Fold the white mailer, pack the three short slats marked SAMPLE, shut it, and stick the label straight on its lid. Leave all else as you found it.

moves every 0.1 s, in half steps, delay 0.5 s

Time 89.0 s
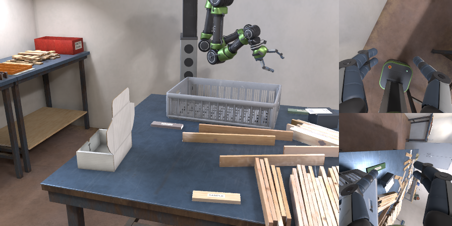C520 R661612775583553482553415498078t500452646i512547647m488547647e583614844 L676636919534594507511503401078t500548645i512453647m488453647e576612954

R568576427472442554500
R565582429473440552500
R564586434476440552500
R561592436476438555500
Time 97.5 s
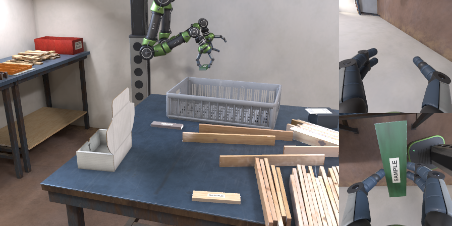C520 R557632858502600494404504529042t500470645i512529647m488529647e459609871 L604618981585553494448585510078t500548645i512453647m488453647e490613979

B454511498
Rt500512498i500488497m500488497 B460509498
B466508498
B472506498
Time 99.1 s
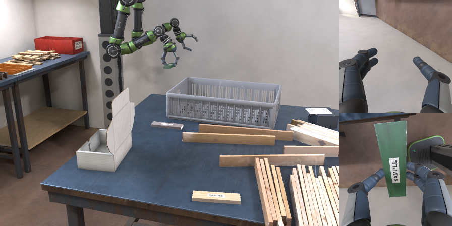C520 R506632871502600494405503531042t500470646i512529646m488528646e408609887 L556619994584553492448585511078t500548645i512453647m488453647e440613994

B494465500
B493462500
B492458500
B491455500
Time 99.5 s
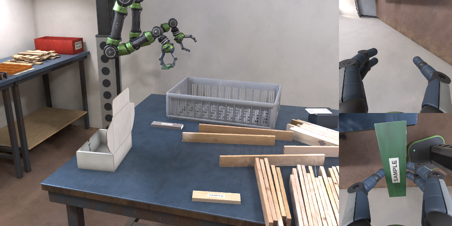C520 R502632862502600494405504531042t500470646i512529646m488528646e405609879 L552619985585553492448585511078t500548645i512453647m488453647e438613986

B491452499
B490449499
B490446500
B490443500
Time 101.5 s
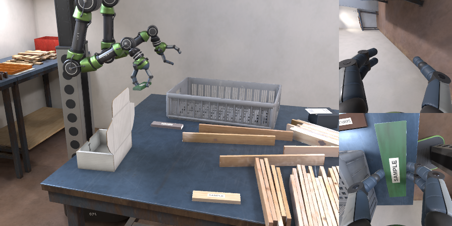C520 R463632739502600494405504532042t500470646i512529646m488528646e366609759 L513619861584553491448585512078t500548645i512453647m488453647e400613866

B487429499
B487430499
B487431499
B487433499
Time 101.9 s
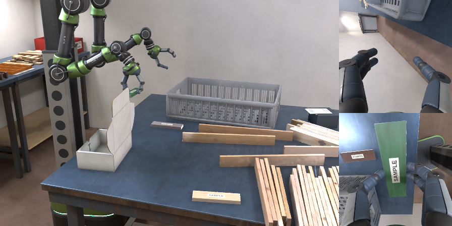C520 R451632704502600494405504532042t500470646i512529646m488528646e354609720 L502619825584553491448585512078t500548645i512453647m488453647e387613827

B487435499
B488437500
B489439500
B489441500
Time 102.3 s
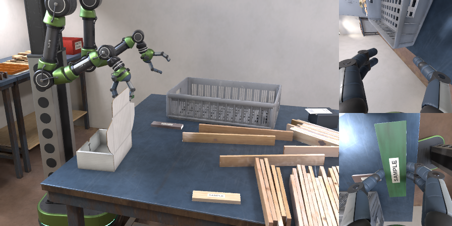C520 R441632673502600494405504532042t500470646i512529646m488528646e344609690 L492619795584553491448585512078t500548645i512453647m488453647e377613797

B489443499
B489446499
B490449500
B491452500
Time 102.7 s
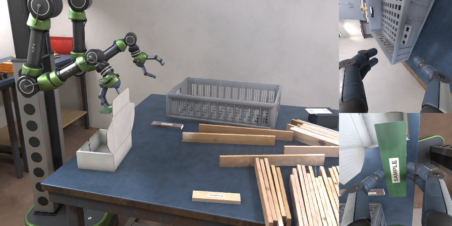C520 R432632646502600494405504532042t500470646i512529646m488528646e335609663 L483618767584553491448585512078t500548645i512453647m488453647e369613769

B492455499
B492458499
B493462500
B494465500
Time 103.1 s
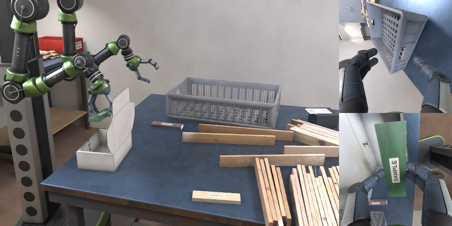C520 R425632625502600494405503532042t500470646i512529646m488528646e328609645 L476618746584553491448585512078t500548645i512453647m488453647e363613751

B494469500
B494473500
B495476500
B497480499
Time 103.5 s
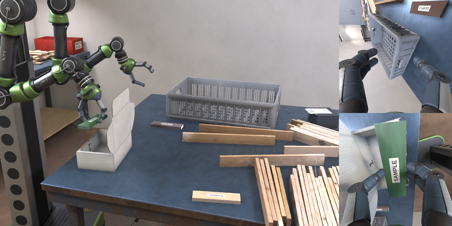C520 R418632604502600494405504532042t500470646i512529646m488528646e321609622 L470618726584553491448585512078t500548645i512453647m488453647e355613728

B497484500
B498488500
B499492500
B499496500
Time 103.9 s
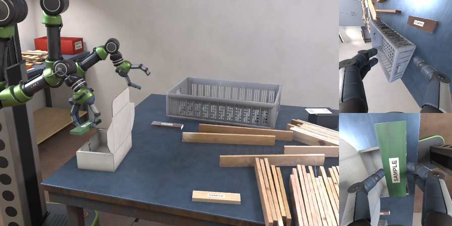C520 R414632593502600494405504532042t500470646i512529646m488528646e317609612 L466618715584553491448585512078t500548645i512453647m488453647e352613719

hold
hold
hold
hold
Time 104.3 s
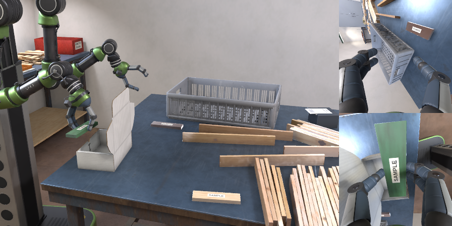C520 R412632587502600494405504533042t500470646i512529646m488528646e315609605 L464618708584553491448585512078t500548645i512453647m488453647e349613711

hold
R507506513500498500500 L518520490521528507500
R516514527503496500500 L538544482542556514500
R527520538503494500500 L557564475555576521500
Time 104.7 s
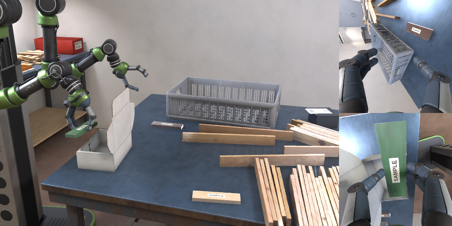C520 R412632587502600494405504532042t500470646i512529646m488528646e315609604 L464619708584553491448585512078t500548645i512453647m488453647e349613710

R534524540504494501500 L566572473558580527500
R537524542504494501500 L572576470558580530500
R535524541504494501500 L574576469557582531500
R535524541503494500500 L572574468555582535500
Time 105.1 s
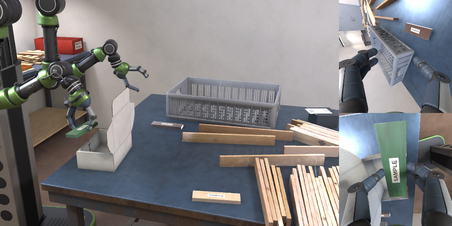C520 R412632588502600494405504532042t500470646i512529646m488528646e315609604 L465620707582555487448582523078t500548645i512453647m488453647e350613710

R532522541503494500500 L571572469552580538500
R531522540503494500500 L567570468552578541500
R531520537504494501500 L562566469552578544500
R528520534504494501500 L558562470551578545500
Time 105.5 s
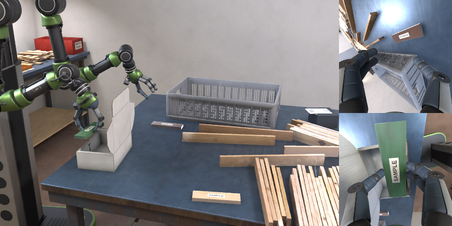C520 R419637595501600497404502528042t500470646i512529646m488528646e319611601 L477634702562574474460558571078t500548645i512453647m488453647e367613710

R525516531503494500500 L552554473549572544500
R516510521 L534536483534550531500
hold
hold
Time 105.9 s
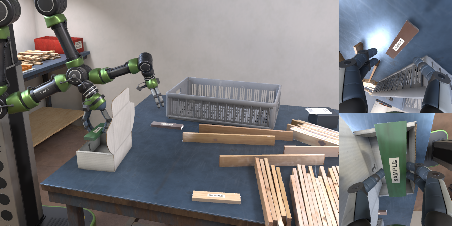C520 R425641602501600498403501525042t500470646i512529646m488528646e325612599 L489648696529594479494524597078t500548645i512453647m488453647e388609706

hold
hold
hold
L500500500500500500500
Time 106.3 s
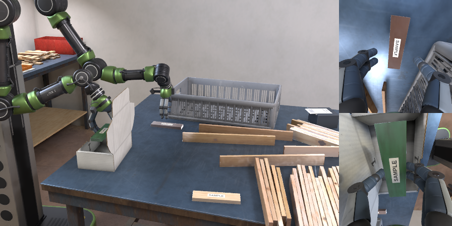C520 R430644607500600499402500522042t500470646i512529646m488528646e330613599 L498657692500600499530501596078t500548645i512453647m488453647e407599698

R501500499
hold
L497498500
hold
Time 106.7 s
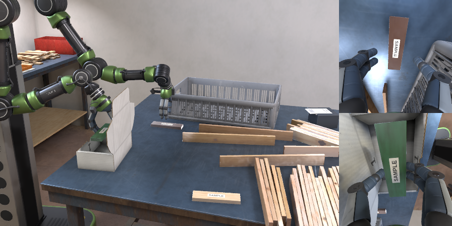C520 R429644607500600500402501522042t500470646i512529646m488528646e330613599 L497657693500600500531500595078t500548645i512453647m488453647e408599698

hold
R497546500
R497594500
R496628499
R497628500
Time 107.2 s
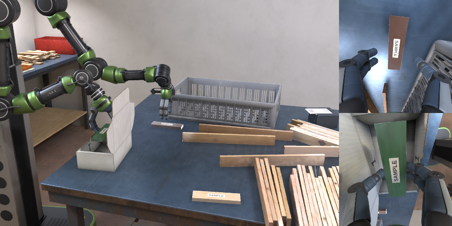C520 R430644607500600500402500522042t500470646i512529646m488528646e330613599 L498657693500600500531500595078t500548645i512453647m488453647e408599697

R497596500
R497558500
R497526500
R497512500
